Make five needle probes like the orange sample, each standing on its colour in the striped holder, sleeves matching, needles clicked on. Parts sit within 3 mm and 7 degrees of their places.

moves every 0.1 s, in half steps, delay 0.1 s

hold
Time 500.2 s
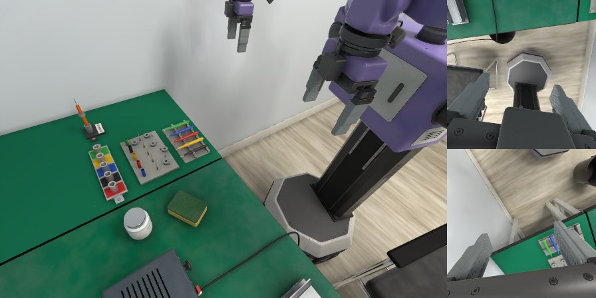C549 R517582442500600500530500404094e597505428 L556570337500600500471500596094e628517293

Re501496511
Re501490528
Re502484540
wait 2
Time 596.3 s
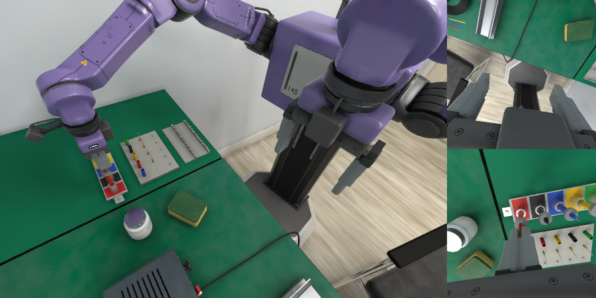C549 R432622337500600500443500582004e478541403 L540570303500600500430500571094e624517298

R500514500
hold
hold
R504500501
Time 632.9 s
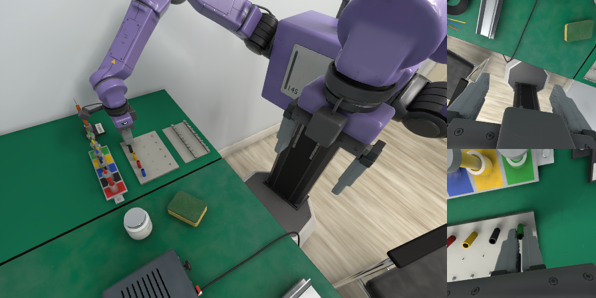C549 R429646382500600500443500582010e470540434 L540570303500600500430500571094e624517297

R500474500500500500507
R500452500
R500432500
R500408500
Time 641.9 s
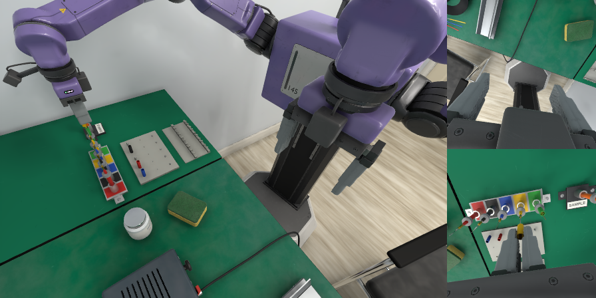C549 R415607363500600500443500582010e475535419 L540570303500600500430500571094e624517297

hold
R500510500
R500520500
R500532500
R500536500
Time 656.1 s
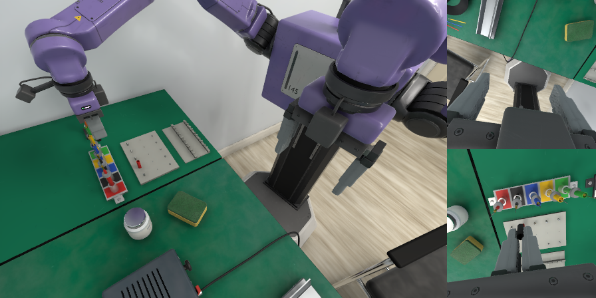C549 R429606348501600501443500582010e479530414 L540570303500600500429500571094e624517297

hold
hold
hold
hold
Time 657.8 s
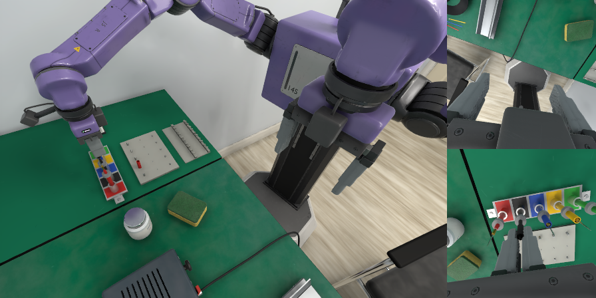C549 R426621346500600500443500582010e476539408 L540570303500600500430500571094e624517297

R500526500
R500522500
R500516500
hold
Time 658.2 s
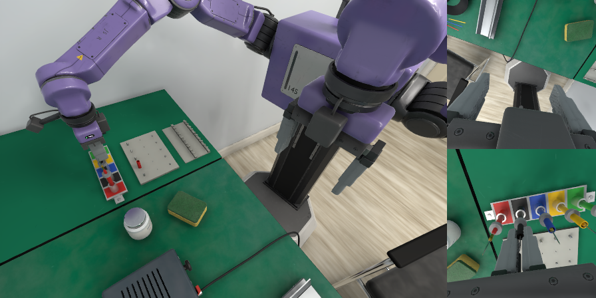C549 R426624346500600500443500582010e476541408 L540570303500600500430500571094e624517297

hold
hold
R500500500500500500510
hold
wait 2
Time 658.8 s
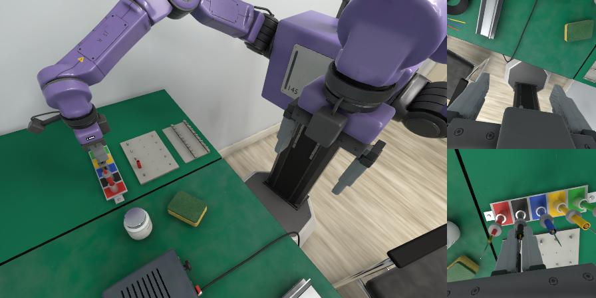C549 R427625346500600500443500582010e475541408 L540570303500600500430500571094e624517297

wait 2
R501500503
R508498507
R518498514
R541502528
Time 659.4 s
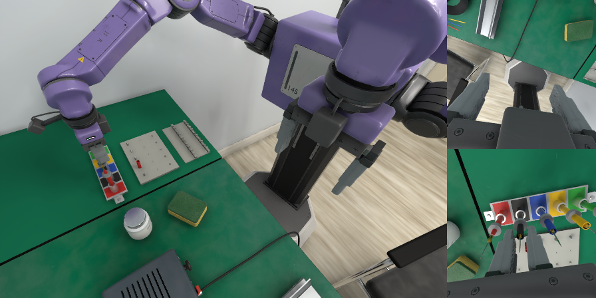C549 R427625346500600500443500582020e475540409 L540570303500600500430500571094e624517297

R558510540
R569534548
R569560548e502476534
R560578541
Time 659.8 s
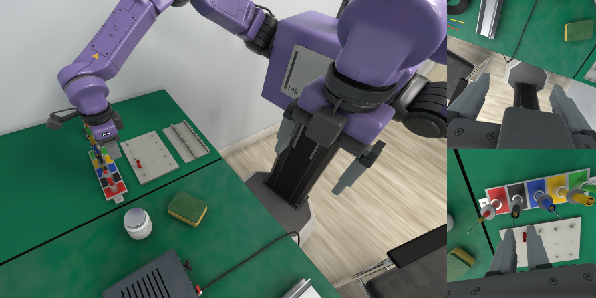C549 R435627351500600500443500582020e476535415 L540570303500600500430500571094e624517297

R550582533
R538566525
R526548517
R516526509
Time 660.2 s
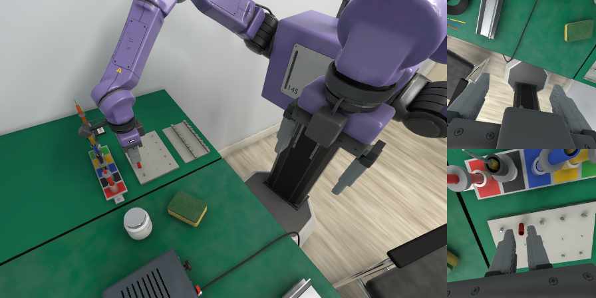C549 R443639357500600500443500582020e475534417 L540570303500600500429500571094e624517297

hold
hold
hold
hold
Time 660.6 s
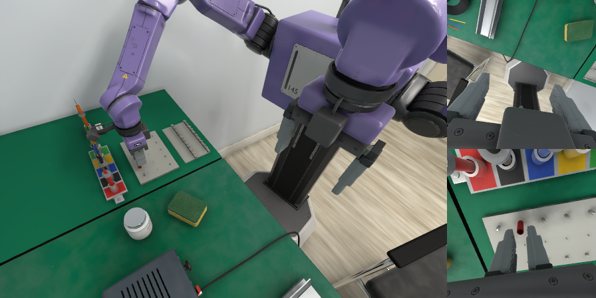C549 R445642359500600500443500582020e475535417 L540570303500600500430500571094e624517297

R500506500
R500512500
R500518500
R498518499
R500514500
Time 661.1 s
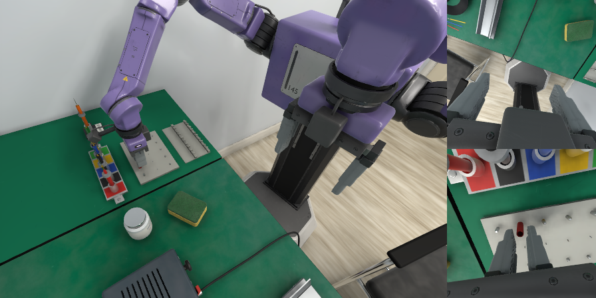C549 R445645359500600500443500582020e474537416 L540570303500600500430500571094e624517297

R500508500
hold
R500500500500500500489
hold
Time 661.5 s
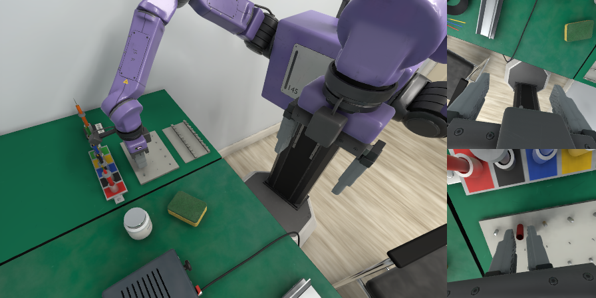C549 R445646359500600500443500582020e474537416 L540570303500600500430500571094e624517297

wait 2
R500498500
R500486500
R500472500
R500450500
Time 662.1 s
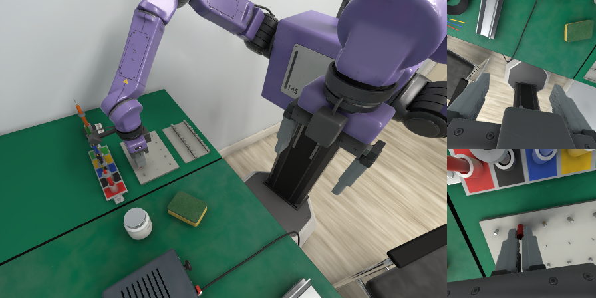C549 R445645358500600500443500582010e474536417 L540570303500600500430500571094e624517297

R502430501
R501404498e524452523
R499386496
R495376484
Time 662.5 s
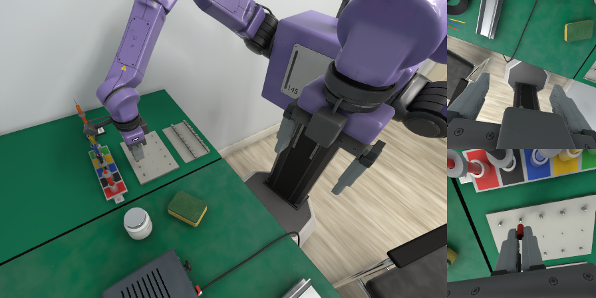C549 R445635358500600500443500582010e476532420 L540570303500600500430500571094e624517297

R490376467
R481388443
R471404421
R456432410
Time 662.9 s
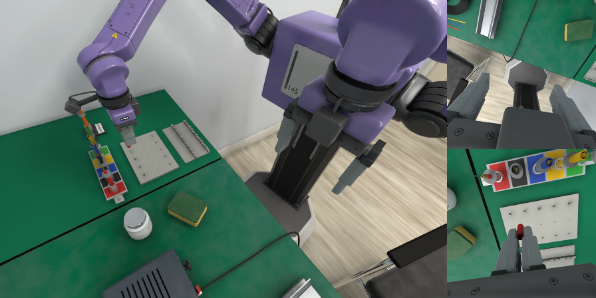C549 R443613353500600500443500582010e481525418 L540570303500600500430500571094e624517297

R445460411
R447486430
R456502454
R474506477
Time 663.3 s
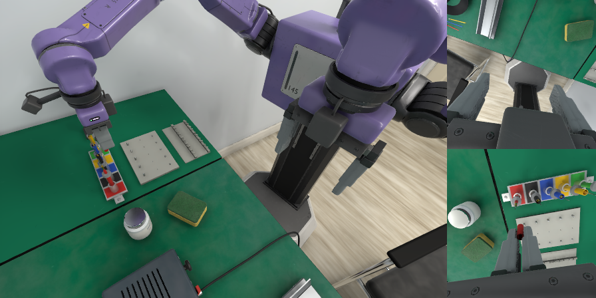C549 R435606339501600500443500582010e481533405 L540570303500600500429500571094e624517297

hold
hold
hold
hold
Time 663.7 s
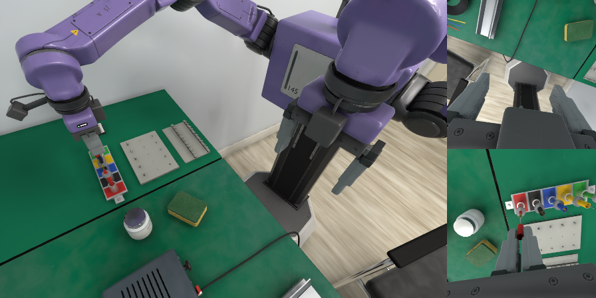C549 R433607337500600500443500582010e481535404 L540570303500600500430500571094e624517297

R498510499
R498520499
R500532500
R500538500e497510495
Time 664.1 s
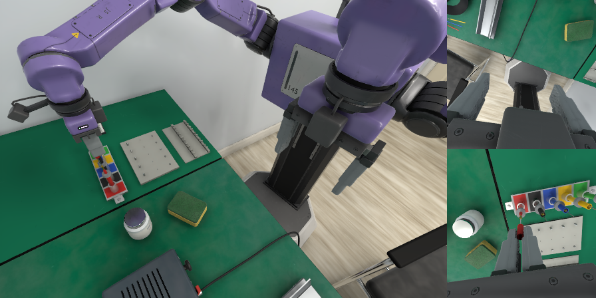C549 R432610337500600500443500582010e480536404 L540570303500600500430500571094e624517297

R500538500
R500536500
R500532500
R500532500
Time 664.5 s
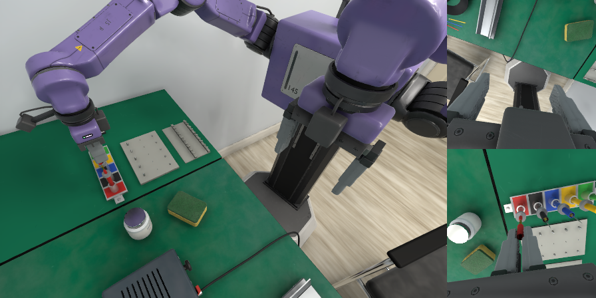C549 R432615337500600500443500582010e480537403 L540570303500600500430500571094e624517297

R500530500
R500528500
R500526500
R499528502
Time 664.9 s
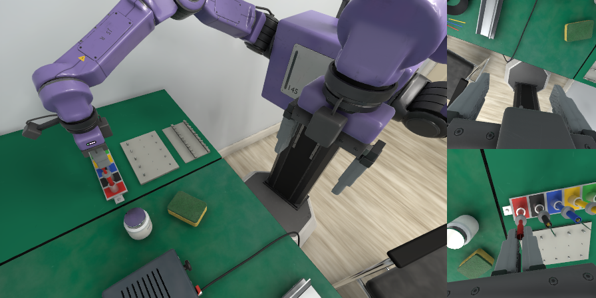C549 R432620337500600500443500582010e479540402 L540570303500600500430500571094e624517297

R499526502
R499524502
R500516500
hold
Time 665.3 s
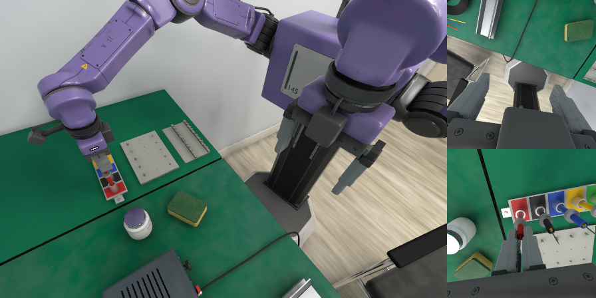C549 R432624337500600500443500582010e478542402 L540570303500600500430500571094e624517297

hold
hold
R500500500500500500510
hold
hold
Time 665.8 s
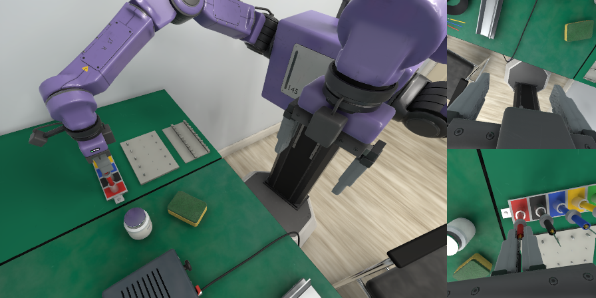C549 R432625337500600500443500582011e478542402 L540570303500600500430500571094e624517297

hold
R501500503499500502500
R510498508496500507500
R520496515491500514500
R533492528484500524500
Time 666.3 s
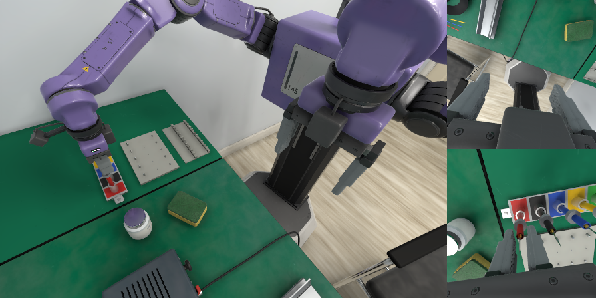C549 R433625338498600499443500582020e478539404 L540570303500600500430500571094e624517297

R543486535479500531500e526410569
R541476541476500536500
R534468543474500536540
R521460545474500536540
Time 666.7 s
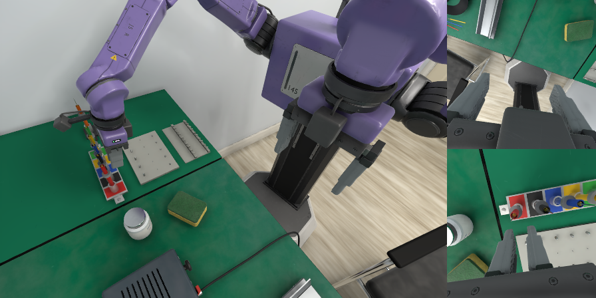C549 R438623342483598489443499582020e481528413 L540570303500600500430500571094e624517297

R511452544474500536540
R503446543473500538540
R499444542474500536534e605422500
R498450537477500531500e617434469
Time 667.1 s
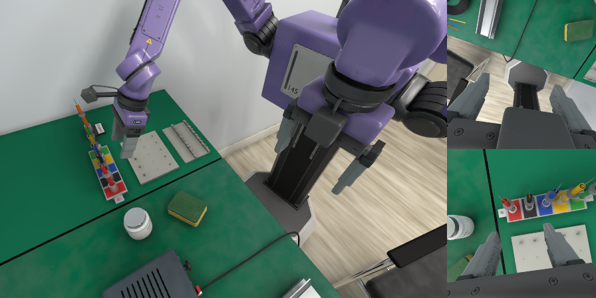C549 R440615350461588473443500582093e495511421 L540570303500600500430500571094e624517297

R498460531482500524500e615452449
R500474521
R501488511496500507500
hold
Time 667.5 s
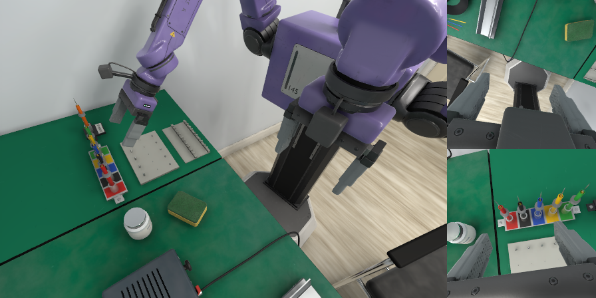C549 R440608355450579465443500582094e510505416 L540570303500600500430500571094e624517297

hold
hold
hold
hold
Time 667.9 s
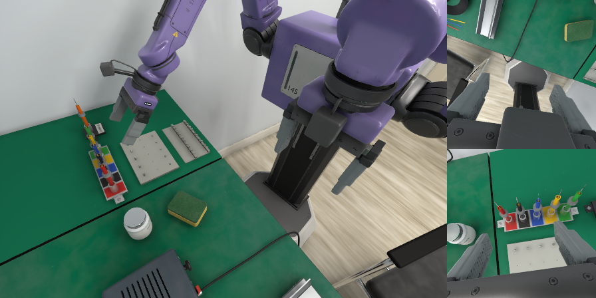C549 R440608355449579465443500582094e511505414 L540570303500600500430500571094e624517297

hold
hold
hold
hold
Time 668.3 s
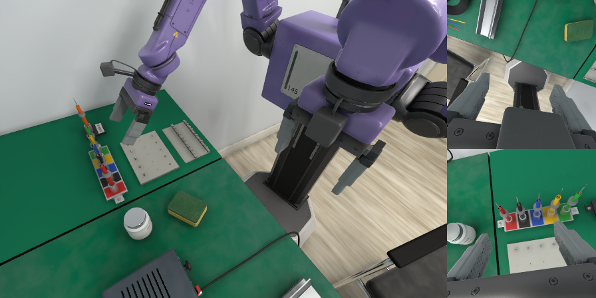C549 R440608355449579465443500582094e511505414 L540570303500600500430500571094e624517297

hold
hold
hold
hold
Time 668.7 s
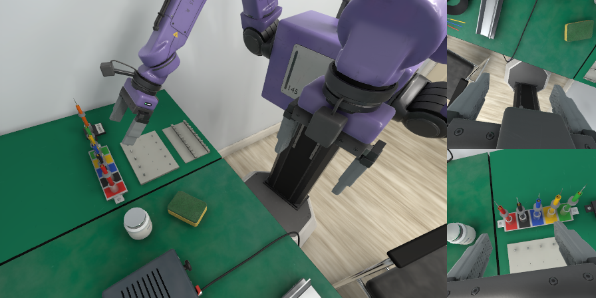C549 R440608355449579465443500582094e511505414 L540570303500600500430500571094e624517297

done
